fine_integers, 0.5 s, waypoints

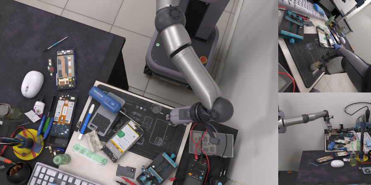R 580 59 68, 0 0 -100, 33 -95 0, 5, tips 13 31 104, 20 49 105, 5 48 105, -8 34 54. Camera 718 -20 912, -22 -9 -97, -35 94 -1
57990,5860,6759,-30972,-5193,-5,525,1279,3093,10420,2031,4920,10521,488,4836,10489,-831,3368,5372

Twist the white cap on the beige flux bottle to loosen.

57972,5858,6393,-30533,-7341,18,0,1376,4053,10121,1933,4382,10339,488,4484,10289,-830,3366,5103
